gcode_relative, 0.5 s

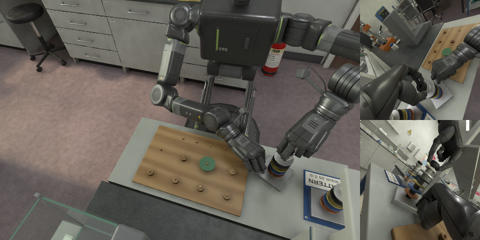R 550 169 823, 39 50 -77, 46 62 63, 0, tips 21 44 80, 17 49 125, 6 43 74, -10 40 66, -22 39 60. L 539 215 956, -1 0 -100, -81 59 1, 25, tips 16 -27 124, 23 -67 125, 6 -66 125, -10 -41 57, -21 -40 52. Base. Camera 925 40 1513, -58 -21 -78, -28 96 -5

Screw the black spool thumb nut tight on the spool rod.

T2 G91 G1 X0.5 Y0.4 Z-0.8 A0.1 B0.1 C-55.2 S9.6
T2 M100 (thumb) 0.4 5.0 1.2
T2 M100 (index) 1.0 -2.4 -0.1
T2 M100 (middle) 0.0 -2.4 0.5
T2 M100 (ring) -0.9 -0.9 -2.0
T2 M100 (little) -0.5 -0.8 -1.0
